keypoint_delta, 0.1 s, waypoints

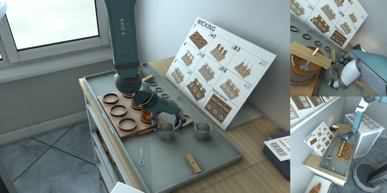R 70 580 631, 4 100 0, 99 -4 14, 50, tips 15 13 124, 21 77 126, 4 79 125. Camera 627, 0 58 81, 100 0 0

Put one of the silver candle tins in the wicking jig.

R501498500515499502481501498t501514499i499493499m500496500
